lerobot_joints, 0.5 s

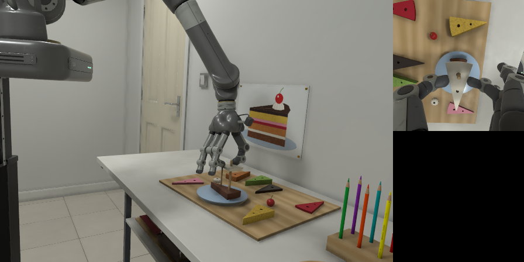R joints -43 60 -29 100 27 32 136, 590 147 125, 8 -15 -99, -85 -53 1, 36, tips 0 -32 159, 30 95 176, 0 28 160, -30 95 177. Torso joints 942. Base. Camera 403 -747 365, 8 99 -15, 100 -8 6
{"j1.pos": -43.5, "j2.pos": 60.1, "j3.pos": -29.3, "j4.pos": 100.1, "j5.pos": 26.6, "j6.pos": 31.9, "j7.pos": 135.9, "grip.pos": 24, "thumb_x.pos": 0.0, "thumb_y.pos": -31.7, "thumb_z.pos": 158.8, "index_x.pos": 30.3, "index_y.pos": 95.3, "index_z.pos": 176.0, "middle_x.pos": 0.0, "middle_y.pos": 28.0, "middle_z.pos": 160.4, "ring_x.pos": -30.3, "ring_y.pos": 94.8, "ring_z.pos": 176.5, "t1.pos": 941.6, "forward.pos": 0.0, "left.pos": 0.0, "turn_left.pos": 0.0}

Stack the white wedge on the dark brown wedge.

{"j1.pos": -42.9, "j2.pos": 61.6, "j3.pos": -28.6, "j4.pos": 99.4, "j5.pos": 27.6, "j6.pos": 30.8, "j7.pos": 135.9, "grip.pos": 14, "thumb_x.pos": 0.0, "thumb_y.pos": -18.7, "thumb_z.pos": 152.4, "index_x.pos": 30.3, "index_y.pos": 95.3, "index_z.pos": 175.9, "middle_x.pos": 0.0, "middle_y.pos": 7.2, "middle_z.pos": 150.5, "ring_x.pos": -30.3, "ring_y.pos": 94.7, "ring_z.pos": 176.6, "t1.pos": 941.6, "forward.pos": -0.1, "left.pos": 0.0, "turn_left.pos": 0.0}
